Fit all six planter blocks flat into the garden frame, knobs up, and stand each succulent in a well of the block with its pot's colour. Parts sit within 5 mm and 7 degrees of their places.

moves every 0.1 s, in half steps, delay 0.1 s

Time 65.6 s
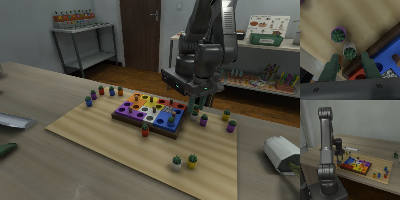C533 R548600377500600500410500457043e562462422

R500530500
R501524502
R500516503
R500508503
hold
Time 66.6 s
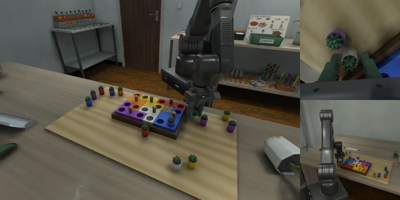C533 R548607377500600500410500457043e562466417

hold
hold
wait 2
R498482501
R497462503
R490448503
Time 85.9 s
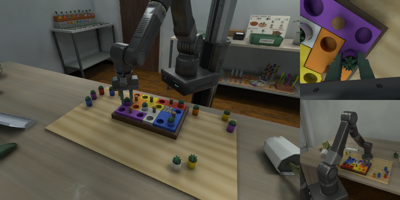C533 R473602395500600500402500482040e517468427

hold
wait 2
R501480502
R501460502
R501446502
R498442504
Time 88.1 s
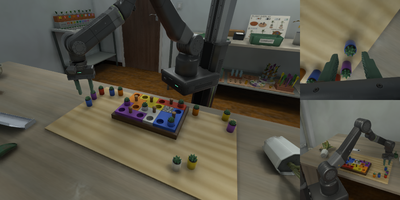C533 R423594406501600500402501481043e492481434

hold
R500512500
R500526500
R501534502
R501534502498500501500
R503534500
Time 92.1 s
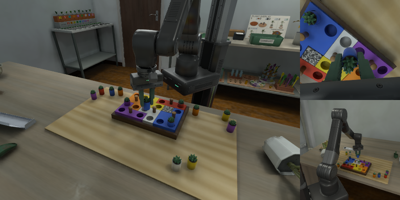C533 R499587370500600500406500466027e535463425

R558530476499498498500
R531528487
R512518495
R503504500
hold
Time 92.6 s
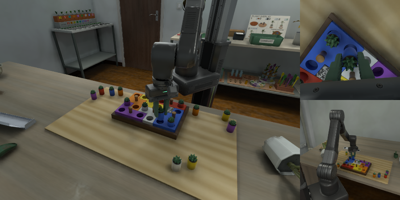C533 R510594365500600500406500465027e541466418

hold
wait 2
R498510501
R498520501
R500526503
R500524503
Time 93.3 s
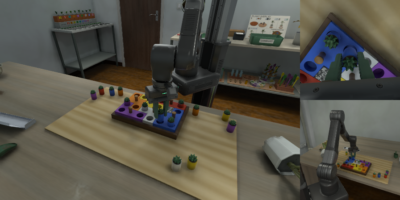C533 R510597365500600500406500465027e540467417

R500522503
R501518502498500501513
R501510502
hold
hold
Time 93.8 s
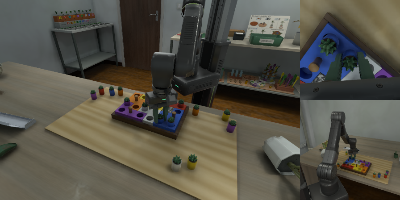C533 R510602365500600499406500465027e540470414

hold
hold
hold
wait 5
R500478503
R500458503
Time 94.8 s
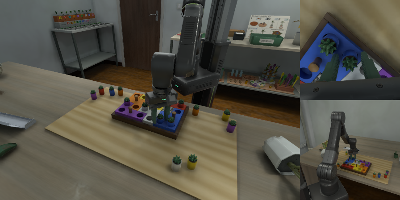C533 R510602365500600499406500465040e540470413

R501446502
R503442503
R513442510
R531444519500498500503
R559450534500494500500
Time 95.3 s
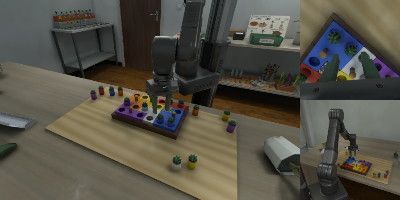C533 R511589366500600499406500465040e542463422

R584458548500490500500
R598474556502486499500
R604490557502486499500
R604510557500486500500
R598528556500488500500
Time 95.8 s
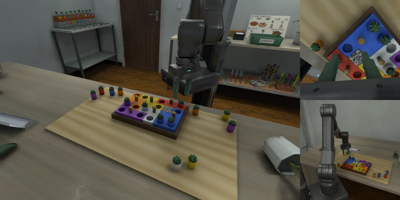C533 R536580379500600500411500455043e557453440

R580544546502490499500
R558554532
R534550519
R515538511499498498500
R502520506
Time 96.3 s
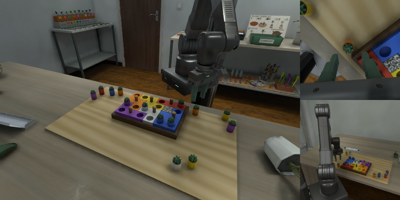C533 R552592388500600500414500450043e563455435

R500506503
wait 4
R498500501
hold
hold
hold
R498512501
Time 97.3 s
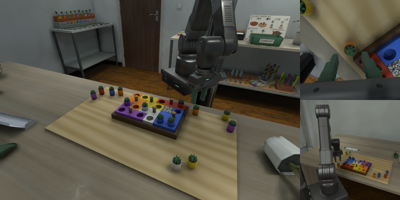C533 R552594389500600500414500449043e563455434

R498526501
R500536500
R500536500
R498534501
R497530503
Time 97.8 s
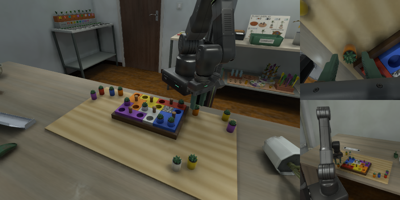C533 R552603388500600500414500449043e564460425

R500524503
R500516503
R500508503
hold
hold
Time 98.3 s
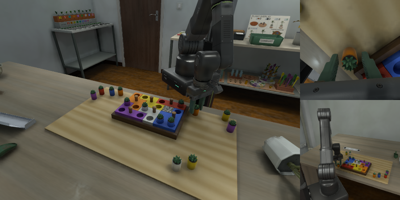C533 R552607389500600500414500449043e565463421

R500498500500500500483
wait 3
R498500501500500500497
hold
hold
R498482501
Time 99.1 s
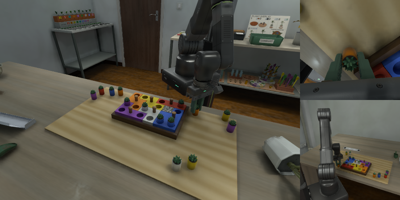C533 R552607388500600500414500449027e565463421

R497462503
R493446504
R486440502
R473434502
R459430503500502500500
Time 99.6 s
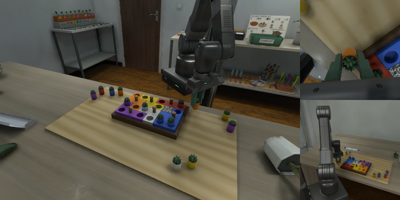C533 R550595389500600500414500449027e562455435

R434430502
R413434505500504500500
R396452503
R386472504501504502500
R380490506501506502500
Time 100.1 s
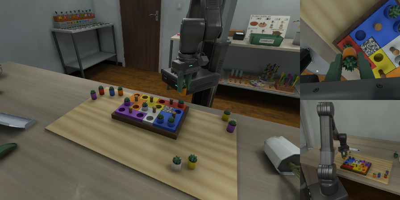C533 R531579389501600499413500451027e554451445

R380498506
R379502504498504501500
R379506504498506501500
R389522504
R404540504501504502500
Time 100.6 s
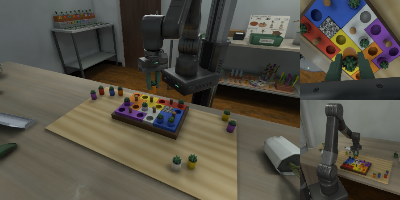C533 R496579390501600499410500456027e536455439

R433554504
R460558502
R483550501
R494536502
R500520503
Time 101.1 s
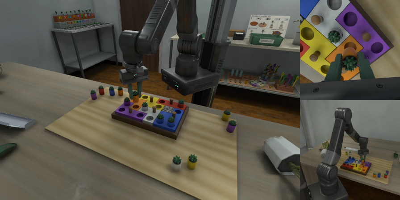C533 R483591390501600500410500457027e527462431

hold
hold
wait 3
R503498503
hold
hold
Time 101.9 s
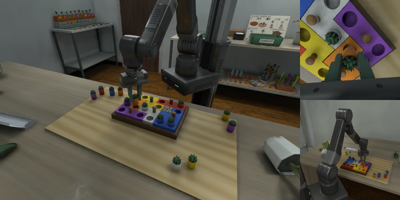C533 R483594390500600500410500457027e526463429

R501498502
hold
R501500502
R501508502
R501520502497500500500
R501524502
R501524502
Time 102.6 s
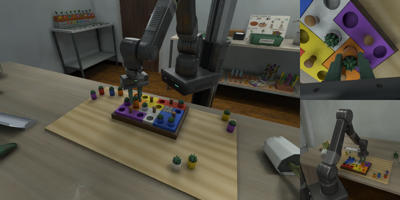C533 R483597390500600499410500457027e525464428

R501522502
R501518502500500500512
R500508503
hold
hold
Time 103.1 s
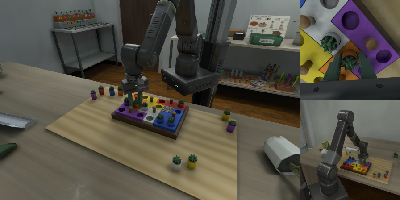C533 R483602390500600499410500457039e523467425

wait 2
R501480502
R501458502
R501444502
R498442504
R483442517
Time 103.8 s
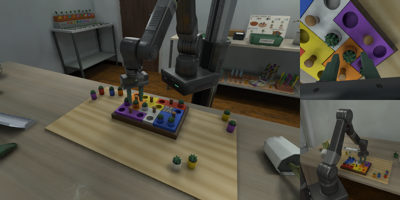C533 R483593390500600499410500457039e527462431

R463446533500504500503
R438456554500508500500
R420464569500510500500
R410476577500514500500
R407484579501516502500
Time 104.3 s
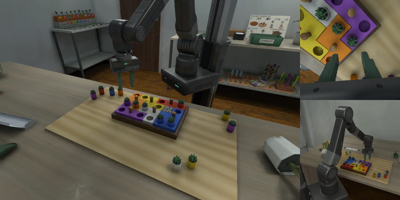C533 R470582401500600498408500461042e524458441

R406496581503516500500
R407506579503516500500
R409518578501516502500
R413528577501514502500
R426542567501510502500
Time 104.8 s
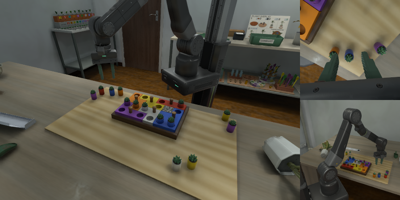C533 R442582424500600499403500477042e506464449

R441550551501506502500
R464546532501504502500
R484536516
R497520505
hold
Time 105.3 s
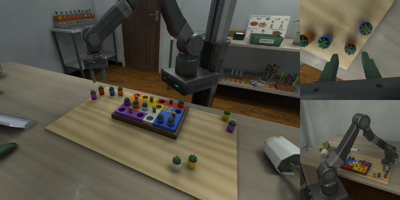C533 R431594434500600500402500482042e495471449

hold
R502498499
hold
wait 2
R502498499
hold
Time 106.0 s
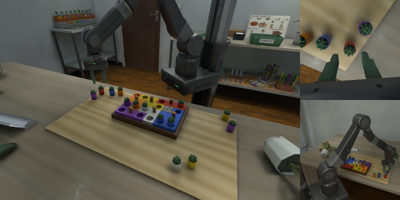C533 R431594434500600500402500482042e495471449

hold
hold
R503512500
R503526500
R503536500
R500536500
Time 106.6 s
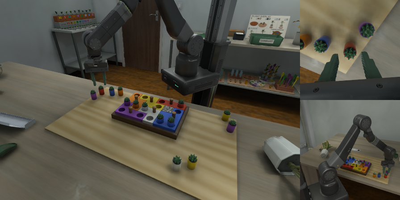C533 R431599434500600500402500482042e493473447

R501534502
R501530502
R501522502
R503516500
hold
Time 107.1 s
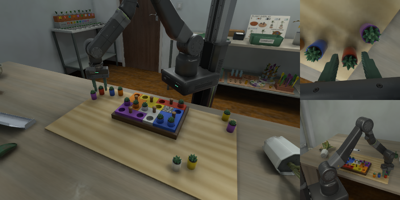C533 R431607434500600500402500482042e489477446

hold
R500498500500500500484
hold
hold
hold
hold
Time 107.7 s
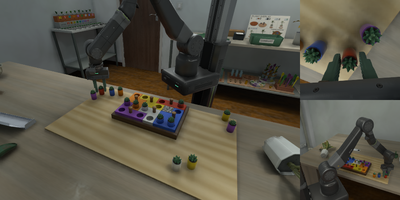C533 R431607434500600500402500482028e489477445

R501498502500500500497
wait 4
R503480500
R504460499
R512444495
R525438492
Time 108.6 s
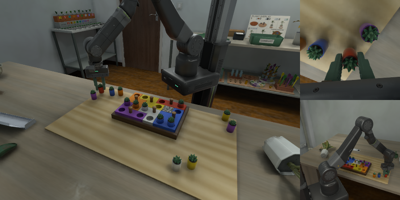C533 R431602434500600500402500482027e493473447

R546434483
R569434474
R590442464
R605454460
R612468456
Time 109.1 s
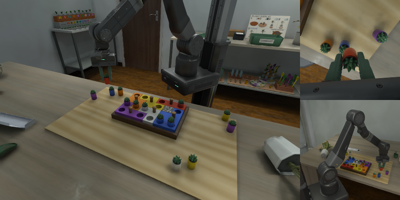C533 R448585427500600500402500482027e513460449

R615478457
R616490455
R616498455
R616502455
R616508455
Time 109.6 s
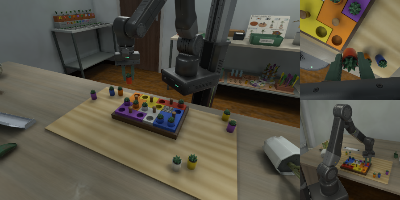C533 R476581416500600501402500482027e529454449

R616516455
R612524456
R599536462
R583544468
R553542479
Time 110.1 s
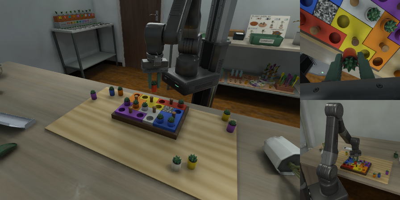C533 R506587404499600501402500482027e542452444

R528534490
R510520497
hold
R498500501
hold
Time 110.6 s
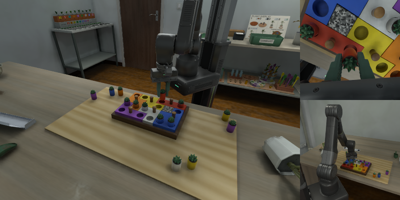C533 R514594401500600500402500482027e543455437

hold
hold
hold
R500498503
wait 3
R500510503
R500522503
R500526503
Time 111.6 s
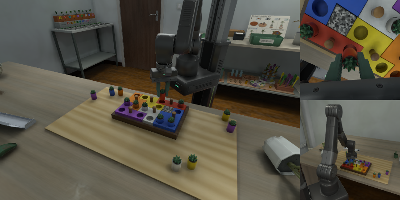C533 R514596402500600500402500482027e542456434

R498526501
R500522500
R501518502498500501513
R501510502
R500502503500500500500
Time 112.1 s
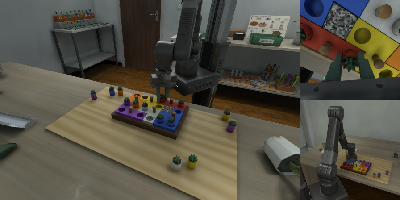C533 R514602401500600500402500482029e541459429

hold
hold
hold
R500482500
R500462500
R501450502
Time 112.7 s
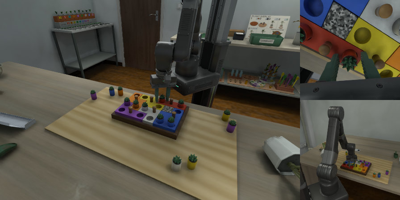C533 R514600401500600500402500482040e542457433

R503446503
R514446498
R532450492500500500503
R560456481
R585462474
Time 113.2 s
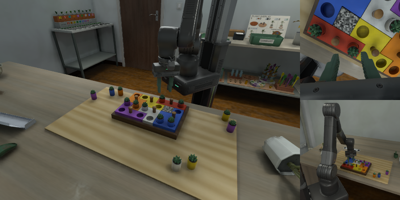C533 R519586400500600500402500482042e549451445

R601470468
R607480466
R610488463
R611496465
R611504465
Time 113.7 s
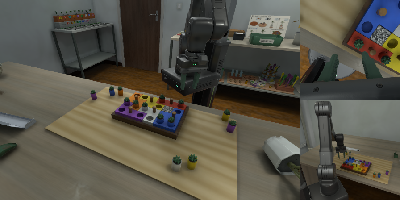C533 R547580391499600500402499482043e561450448

R610512466
R607524466
R603534467
R586542473
R566548479
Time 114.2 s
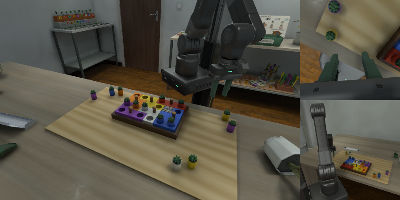C533 R576585382499600500402499482043e574455438

R539544488
R519534495
R506518498
R500506500
hold
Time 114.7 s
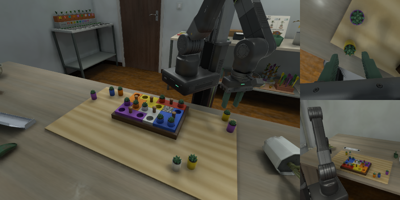C533 R584594379500600500402500482043e579459431

hold
hold
hold
R500512500
R500526500
R500536500
